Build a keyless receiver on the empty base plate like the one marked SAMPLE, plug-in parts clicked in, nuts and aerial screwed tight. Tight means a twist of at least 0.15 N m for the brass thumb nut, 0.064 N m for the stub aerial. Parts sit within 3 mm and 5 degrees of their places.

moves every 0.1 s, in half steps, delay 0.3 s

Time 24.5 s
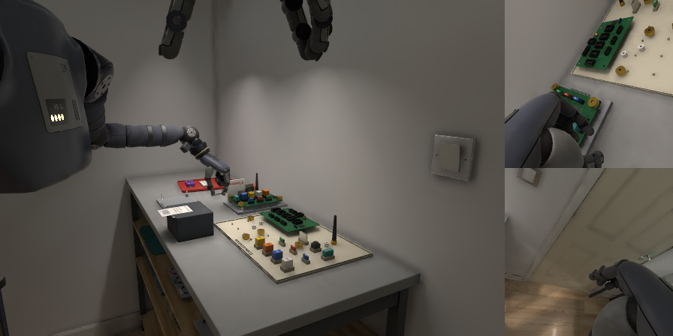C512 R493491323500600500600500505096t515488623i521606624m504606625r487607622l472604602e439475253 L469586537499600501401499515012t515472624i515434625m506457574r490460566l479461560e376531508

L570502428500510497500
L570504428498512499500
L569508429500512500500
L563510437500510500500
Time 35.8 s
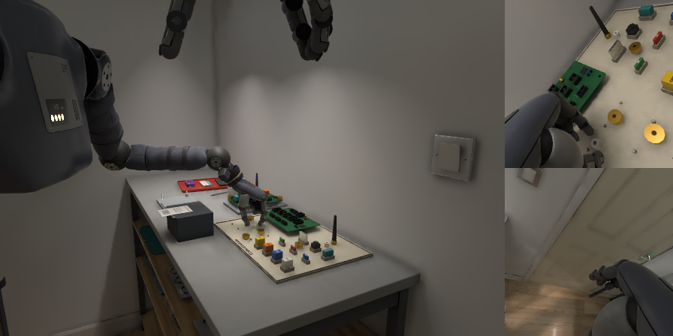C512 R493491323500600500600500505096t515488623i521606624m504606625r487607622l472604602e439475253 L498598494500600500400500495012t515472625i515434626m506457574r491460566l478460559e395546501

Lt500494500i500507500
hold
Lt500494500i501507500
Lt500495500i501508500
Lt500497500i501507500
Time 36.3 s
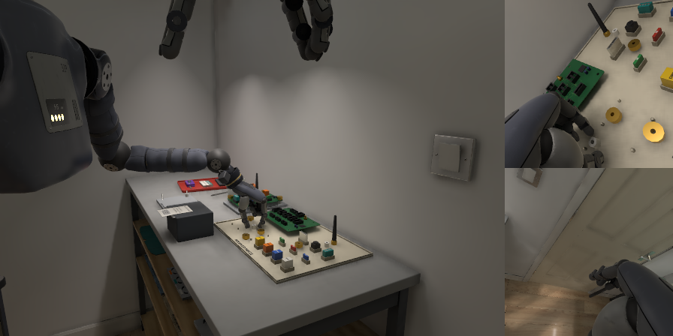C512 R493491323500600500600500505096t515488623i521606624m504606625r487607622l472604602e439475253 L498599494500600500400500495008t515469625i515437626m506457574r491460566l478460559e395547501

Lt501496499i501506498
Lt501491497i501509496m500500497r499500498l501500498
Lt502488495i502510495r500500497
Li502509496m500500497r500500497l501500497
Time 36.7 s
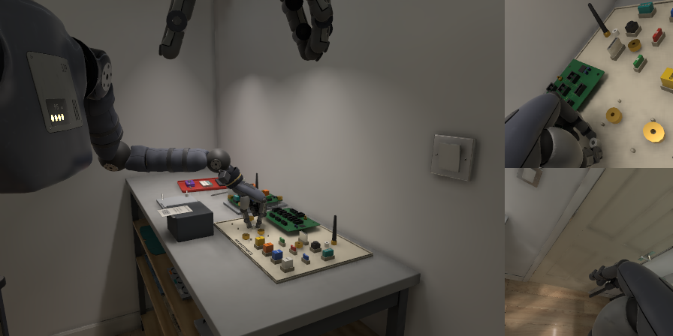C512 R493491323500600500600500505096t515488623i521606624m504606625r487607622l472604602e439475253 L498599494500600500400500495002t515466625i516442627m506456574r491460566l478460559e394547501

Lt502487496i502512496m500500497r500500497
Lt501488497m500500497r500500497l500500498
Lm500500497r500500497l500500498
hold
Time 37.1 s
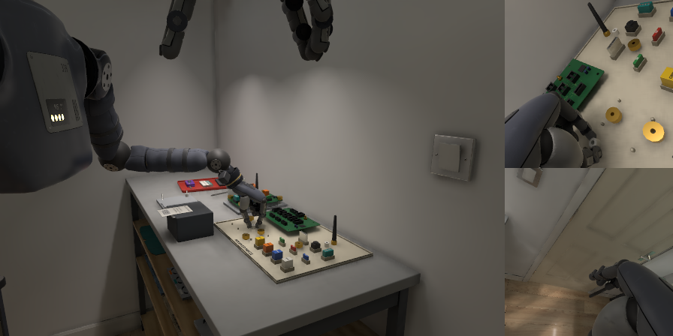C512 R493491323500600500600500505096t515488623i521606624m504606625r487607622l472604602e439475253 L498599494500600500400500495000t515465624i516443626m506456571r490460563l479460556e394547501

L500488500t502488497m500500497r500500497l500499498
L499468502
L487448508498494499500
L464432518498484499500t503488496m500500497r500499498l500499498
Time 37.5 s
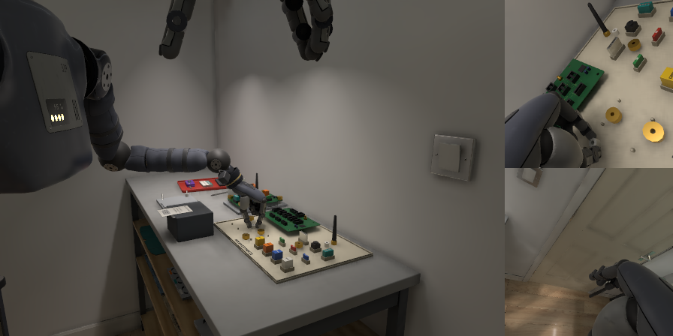C512 R493491323500600500600500505096t515488623i521606624m504606625r487607622l472604602e439475253 L498599494500600500400500495000t514465624i516443626m506456568r490460560l479460554e394546501

L441430528500476500500e444480505
L424442538500468500500
L413458545500462500500m500499499r499498499
L408468548500460503500
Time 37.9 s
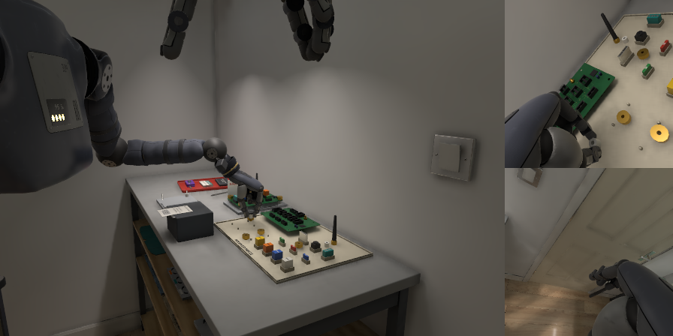C512 R493491323500600500600500505096t515488623i521606624m504606625r487607622l472604602e439475253 L495589496500600500401500489000t514465625i516443626m506456565r490460558l479459552e390543504

L405480549500458503500
L404488550499458502500
L404496550500458500500
L403502549502458501500
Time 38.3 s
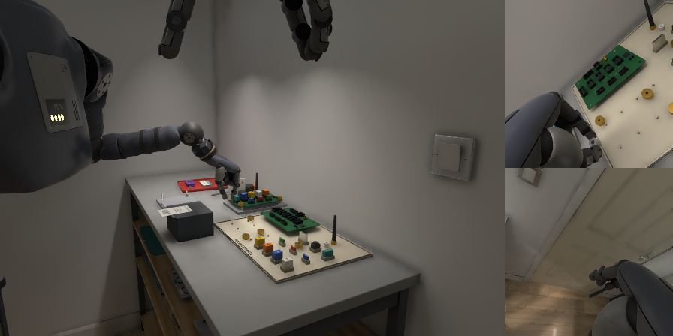C512 R493491323500600500600500505096t515488623i521606624m504606625r487607622l472604602e439475253 L476578505501600500407501463001t515465624i516443626m506455563r490458556l478458551e374541499

L403510549500458503500
L404516550500458503500
L408528548500460500500
L413540545500462500500
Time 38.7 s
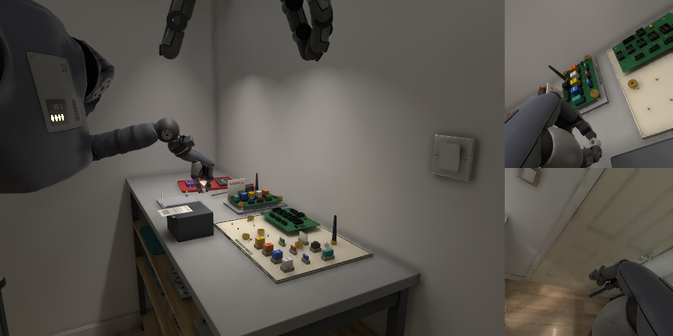C512 R493491323500600500600500505096t515488623i521606624m504606625r487607622l472604602e439475253 L452577517501600500426500433001t515465624i516443626m506455563r490458556l478458551e355542482

L431548535502470501500
L459550521502480501500
L482538511e499506484
L495518504499498502500
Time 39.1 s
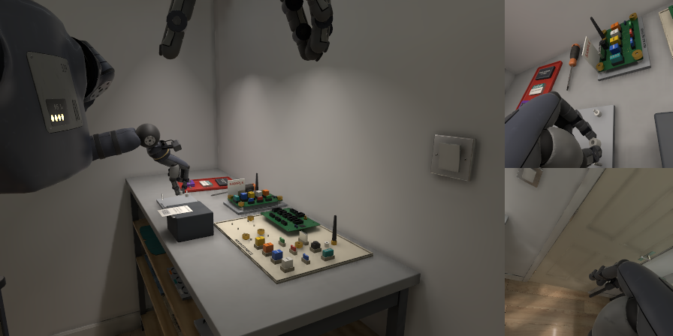C512 R493491323500600500600500505096t515488623i521606624m504606625r487607622l472604602e439475253 L433584527501600499449500414001t515465624i516443626m506455563r490458556l478458551e348544468

hold
hold
hold
hold
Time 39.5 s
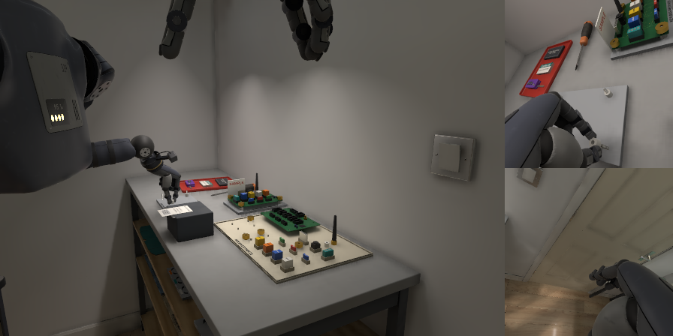C512 R493491323500600500600500505096t515488623i521606624m504606625r487607622l472604602e439475253 L429590529500600499454499411001t515465624i516443626m506455563r490458556l478458551e347544466

hold
L501502498
L501504498503500500500
L500508500
L500510500
L500510500
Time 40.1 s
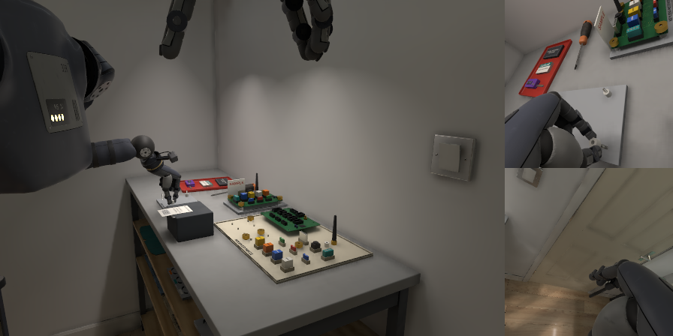C512 R493491323500600500600500505096t515488623i521606624m504606625r487607622l472604602e439475253 L429590529500600500454500411001t515465624i516443626m506455563r490458556l478458551e347544466

L500512500
L500512500
L500510500
L500510500
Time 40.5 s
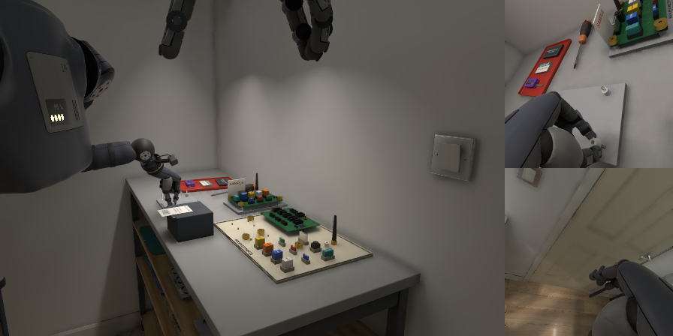C512 R493491323500600500600500505096t515488623i521606624m504606625r487607622l472604602e439475253 L429593529500600501454501411001t515465624i516443626m506455563r490458556l478458551e348546465

L500512500
L500512500
L500510500t504488497i502512496
L500510500t502491497i501509497
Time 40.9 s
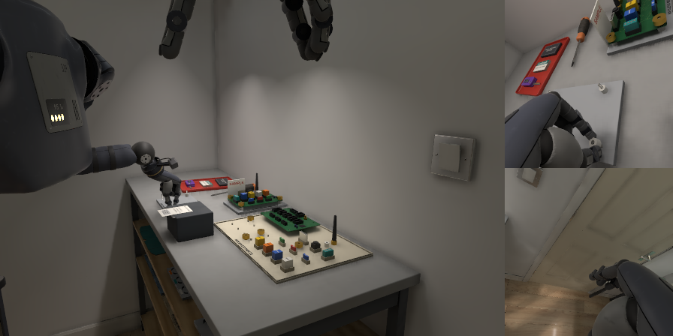C512 R493491323500600500600500505096t515488623i521606624m504606625r487607622l472604602e439475253 L429595529500600501454501411001t515465624i516443626m506455563r490458556l478458551e348546465

Lt500497499i500503499
Lt499501500i500499500
Lt500502500i500498500
Lt500503500i500497500
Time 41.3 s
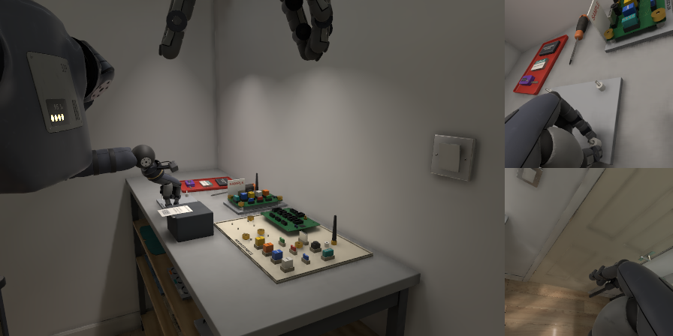C512 R493491323500600500600500505096t515488623i521606624m504606625r487607622l472604602e439475253 L429597529500600501454501411001t516465625i516443626m506455563r490458556l478458551e349547464

Lt500504500i499496500
Lt500506500i499493500m500502503r500500503l500501501
Lt500504500m500501503r500501504l501502505
Lt500502500m500501507r500502507l500501504
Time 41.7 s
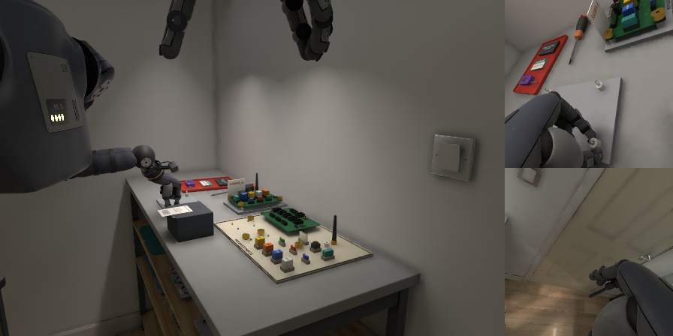C512 R493491323500600500600500505096t515488623i521606624m504606625r487607622l472604602e439475253 L429597529500600501454501411006t515468625i516440626m506455563r490458556l478458551e349547464

Lm500499505r500501504l500501503
Lm500500504r500499503l500500502
Lm500500502r500500502
Lm500500502r500500502l501500502
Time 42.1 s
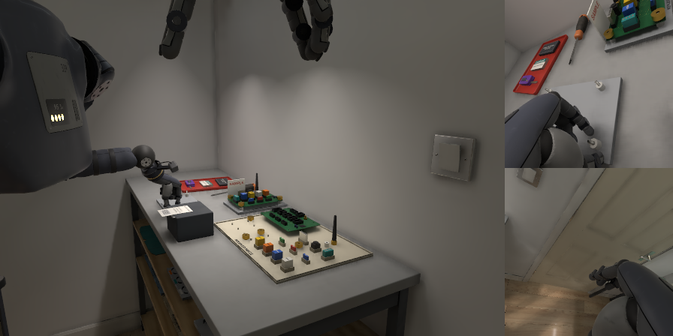C512 R493491323500600500600500505096t515488623i521606624m504606625r487607622l472604602e439475253 L429597529500600501454501411013t515473625i515433626m506456569r490459562l478460555e349547464

Lm500500502
Lm500500502r500500502l500500502
Lm500500502
Lm500500502r500501501l500500501
L500498500
L500482500
L501464498
L514446491500498500500
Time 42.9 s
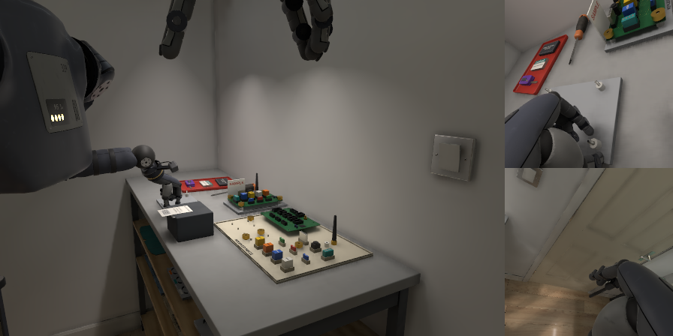C512 R493491323500600500600500505096t515488623i521606624m504606625r487607622l472604602e439475253 L429597529500600501454501411013t515473625i515433626m507457573r490459566l478460559e349547464

L530436483500496500500
L554440468500494500500e533516535
L575448457499492502500e557528543
L587460451499492502500e579538545
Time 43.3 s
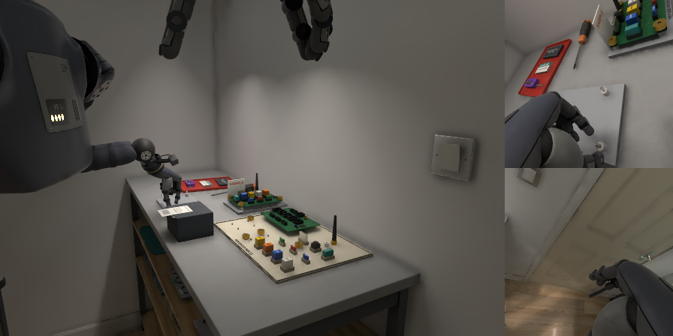C512 R493491323500600500600500505096t515488623i521606624m504606625r487607622l472604602e439475253 L430590528500600501455501411013t515473625i515433626m507457574r490460566l478460559e349546465

L591468449500492500500e590540543
L593476447500492500500e598538539
L594480446498492499500e609532532
L594484446497492500500
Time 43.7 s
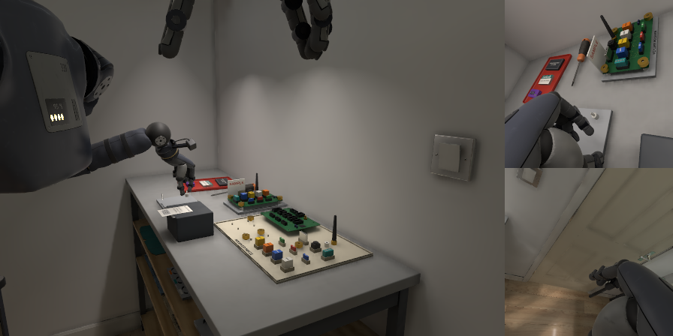C512 R493491323500600500600500505096t515488623i521606624m504606625r487607622l472604602e439475253 L448578518500600501460501408013t515473625i515433626m507457574r490460566l478460559e365554476

L594488446499492502500
L594492446500490500500
L594494446500490500500
L594496446498492499500
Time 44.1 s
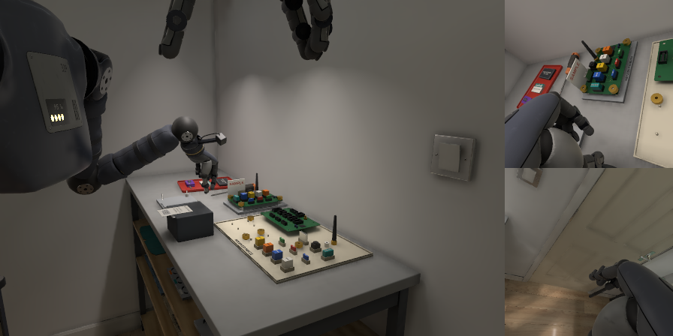C512 R493491323500600500600500505096t515488623i521606624m504606625r487607622l472604602e439475253 L466574507500600500466500406013t515473625i515433626m507457574r490460566l478460559e384559481

L595498444498492499500
L595502444500492500500
L594504446500492500500
L592506444498492499500e591488459
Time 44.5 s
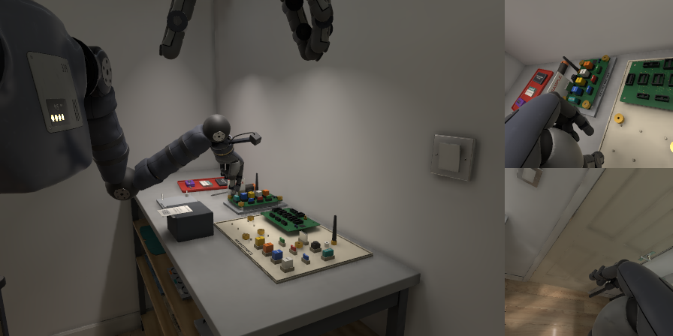C512 R493491323500600500600500505096t515488623i521606624m504606625r487607622l472604602e439475253 L487572496500600500473500404013t515473625i515433626m507457574r490460566l478460559e410563479

L594508446500492497500
L594512446501490498500
L592516444500490500500
L591520446498492499500
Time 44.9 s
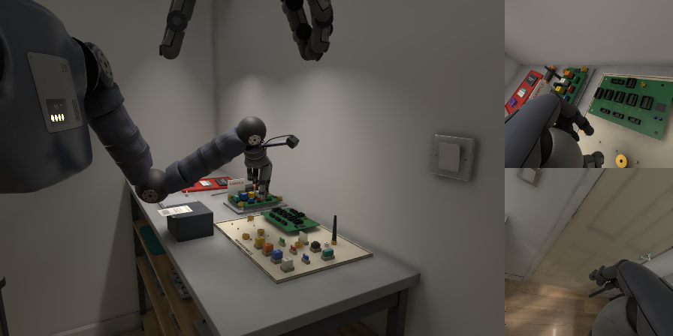C512 R493491323500600500600500505096t515488623i521606624m504606625r487607622l472604602e439475253 L511573482500600500480500402013t515473625i515433626m507457574r490460566l478460559e437561468

L590526448500492497500
L586538450501492498500
L579548455498494499500
L554550468498496499500
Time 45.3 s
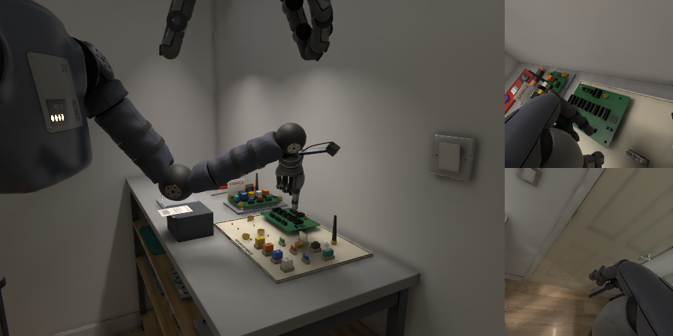C512 R493491323500600500600500505096t515488623i521606624m504606625r487607622l472604602e439475253 L532577471500600500487500401013t515473625i515433626m507457574r490460566l478460559e455554455

L528546483
L508530496
hold
hold
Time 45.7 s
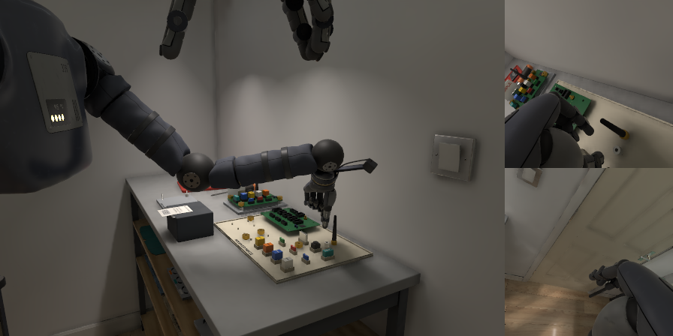C512 R493491323500600500600500505096t515488623i521606624m504606625r487607622l472604602e439475253 L546587462499600500492500400013t515473625i515433626m507457574r490460566l478460559e464546447

L499500502500498500500
hold
hold
L500514500
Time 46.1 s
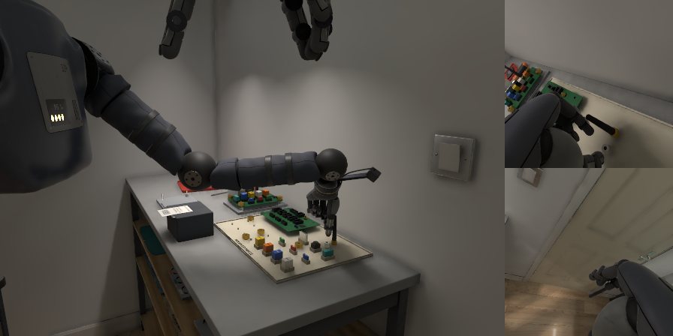C512 R493491323500600500600500505096t515488623i521606624m504606625r487607622l472604602e439475253 L547590462500600500492500400013t515473625i515433626m507457574r490460566l478460559e464546446

L498528499
L498534499
L500534500
L500528500
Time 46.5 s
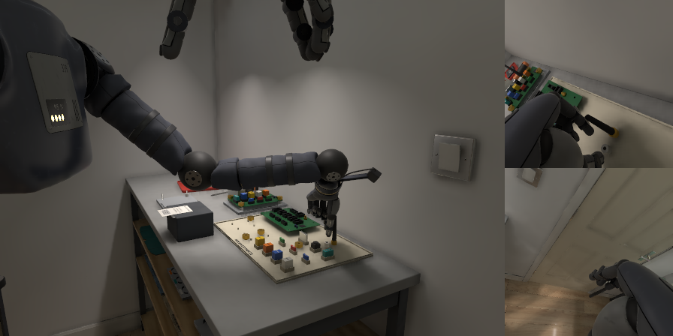C512 R493491323500600500600500505096t515488623i521606624m504606625r487607622l472604602e439475253 L547592462500600500492500400013t515473625i515433626m507457574r490460566l478460559e464546446

L500518500
L500510500
hold
Li500501499
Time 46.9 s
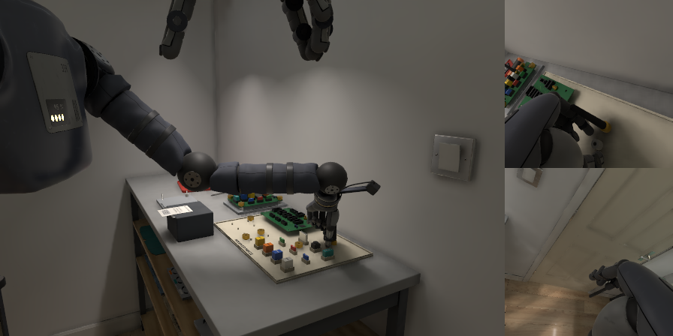C512 R493491323500600500600500505096t515488623i521606624m504606625r487607622l472604602e439475253 L547598462500600500492500400013t515473625i515433626m507457574r490460566l478460559e464547445

Lt501495500i501507500
Lt500494500
Lt500494500i500506500
Lt500494500i501508500
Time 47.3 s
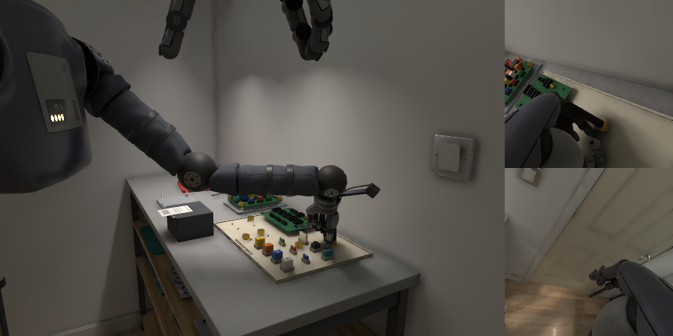C512 R493491323500600500600500505096t515488623i521606624m504606625r487607622l472604602e439475253 L547599462500600500492500400012t515473625i515434626m507457574r490460566l478460559e464547445

Lt500495500i501507500
Lt500498499i501504499
Lt501494498i501507497m500500499r500500499
Lt501489496i501510495m500500497r500500497l501500498
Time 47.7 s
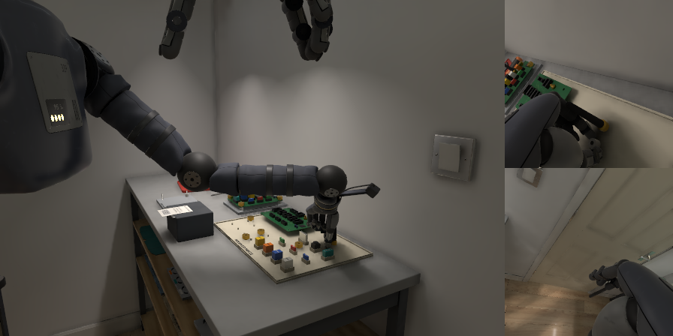C512 R493491323500600500600500505096t515488623i521606624m504606625r487607622l472604602e439475253 L547599462500600500492500400002t515466625i516442627m507457574r490460566l478460559e464547445

Lt501488496i501511496
Li502511496m500500497r500500497l501499497
Lm500500497r500500497
Lm500500497l500500498
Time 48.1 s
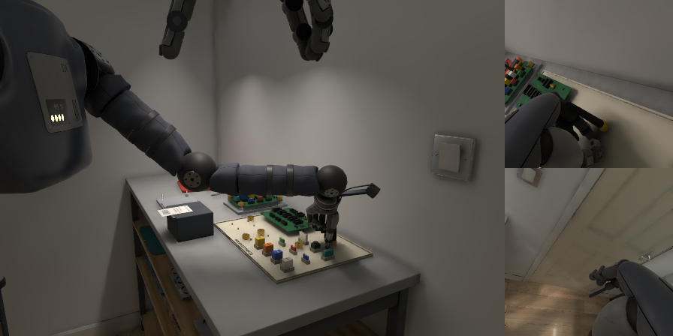C512 R493491323500600500600500505096t515488623i521606624m504606625r487607622l472604602e439475253 L547599462500600500492500400001t515465624i516443626m507456572r490460564l479460558e464547445

Lm500500497r500500497l500500498
L500496500
L500482500m500500497r500499497l500499498
L498466503
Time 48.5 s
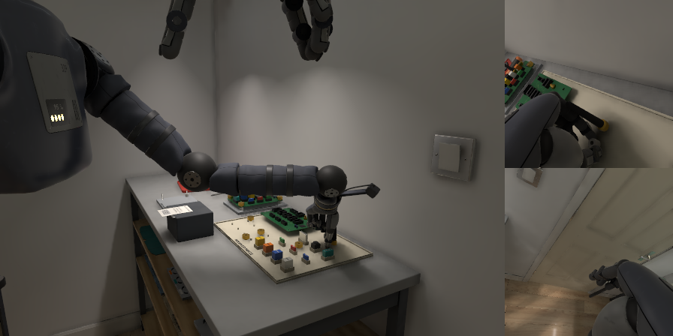C512 R493491323500600500600500505096t515488623i521606624m504606625r487607622l472604602e439475253 L547599462500600500492500400000t515465624i516443626m507456569r490460561l479460555e464547445

L490458510498504499500m500500497r500499498l500499498
L477460517500508500500e476522532
L452466537500514500500
L431472555500520500500m500499498r500499499l500500499
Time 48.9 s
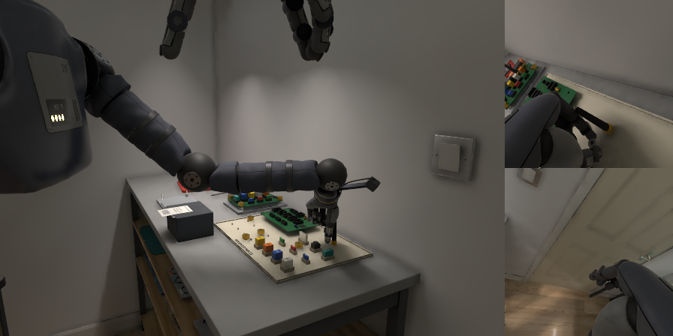C512 R493491323500600500600500505096t515488623i521606624m504606625r487607622l472604602e439475253 L547594462500600500492500400000t515465624i516443626m507456566r490459558l478459553e464547446

L419480564500524500500
L417484563499526502500
L417488563499526502500r499499499
L419490564500526500500
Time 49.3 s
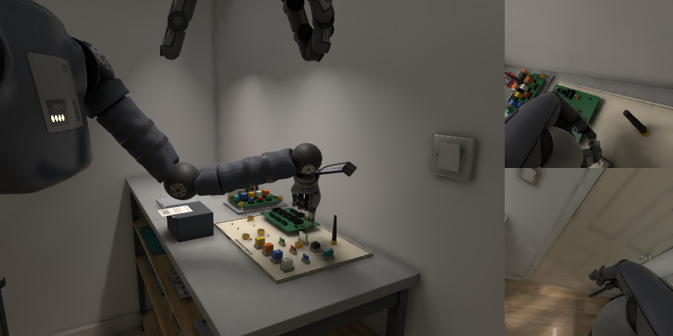C512 R493491323500600500600500505096t515488623i521606624m504606625r487607622l472604602e439475253 L532587473501600500477500403001t515465624i516443626m507455563r490458557l478458551e448558459

L419492564500524500500e403508572
L419494564500524500500
L419496564500526500500
L417496563500526500500
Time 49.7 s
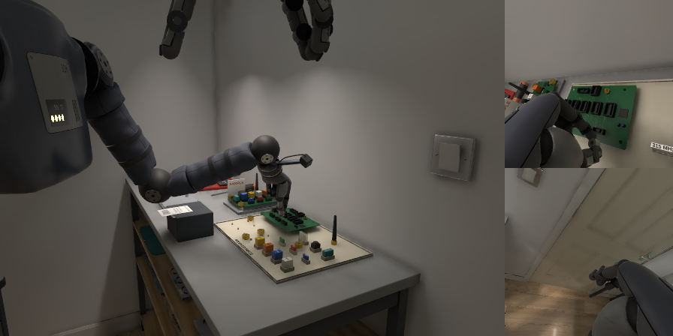C512 R493491323500600500600500505096t515488623i521606624m504606625r487607622l472604602e439475253 L514584487500600500458500409001t515465624i516443626m507455563r490457556l478458551e427562475

L417496563500524500500
L419496564500524500500
L419498564499526502500
L417498563499526502500
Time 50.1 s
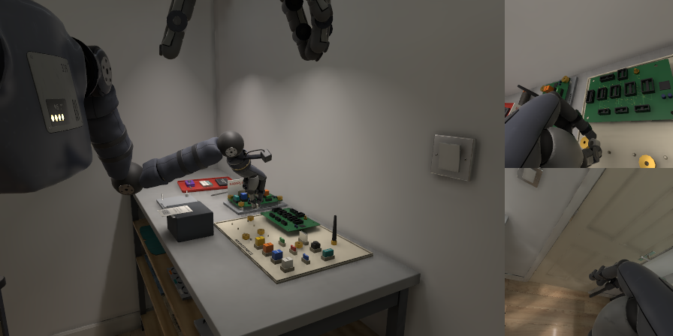C512 R493491323500600500600500505096t515488623i521606624m504606625r487607622l472604602e439475253 L496583500501600500441500419001t515465624i516443626m507455563r490457556l478458551e403559487

L416500564500524500500
L417500563500524500500
L417500563502526501500
L418502566502526501500
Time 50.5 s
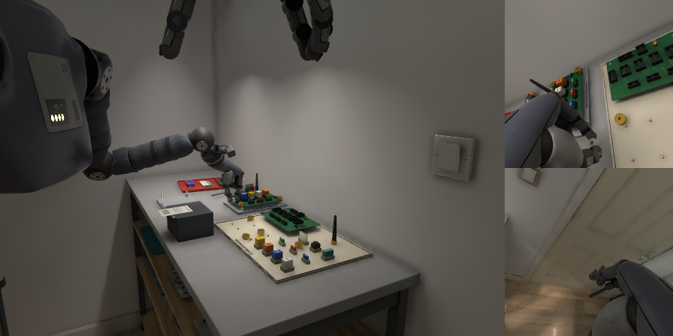C512 R493491323500600500600500505096t515488623i521606624m504606625r487607622l472604602e439475253 L480583513500600499428500430001t515465624i516443626m507455563r490457556l478458551e385552493

L418502566500524500500
L417504563500524500500
L417504563500526500500e452472484
L418504566500526500500e470502470
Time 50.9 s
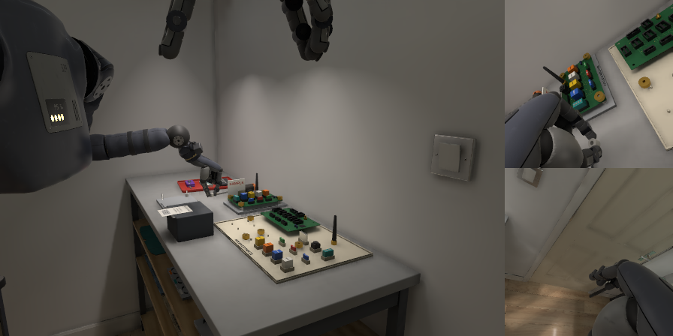C512 R493491323500600500600500505096t515488623i521606624m504606625r487607622l472604602e439475253 L459583528500600500415500448001t515465624i516443626m507455563r490457556l478458551e361537494

L419504564500526500500e485516471
L419508561500526500500e493512482
L419510561500526500500e497498498
L420510562500526500500
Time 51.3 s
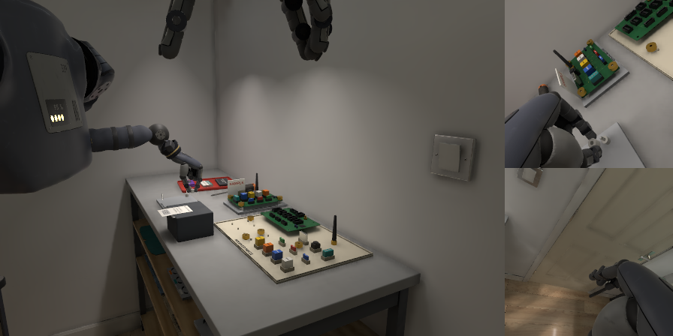C512 R493491323500600500600500505096t515488623i521606624m504606625r487607622l472604602e439475253 L443584541500600500407500463001t515465624i516443626m507455563r490457556l478458551e354534490

L420514562502526501500
L423518559502526501500
L438520549502520501500
L459520534500514500500
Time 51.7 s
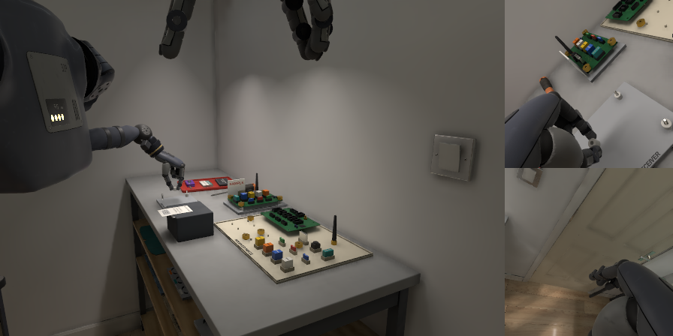C512 R493491323500600500600500505096t515488623i521606624m504606625r487607622l472604602e439475253 L424586554501600499402500481001t515465624i516443626m507455563r490457556l478458551e353534489

L478514516500508500500
hold
Lt502490497
hold
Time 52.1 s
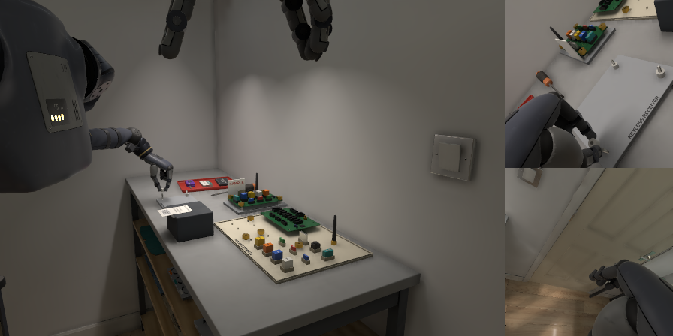C512 R493491323500600500600500505096t515488623i521606624m504606625r487607622l472604602e439475253 L412590564501600499400501495001t515465624i516443626m507455563r490457556l478458551e357533494

hold
L500502500500500503500
L500504497502500504500
L500508497
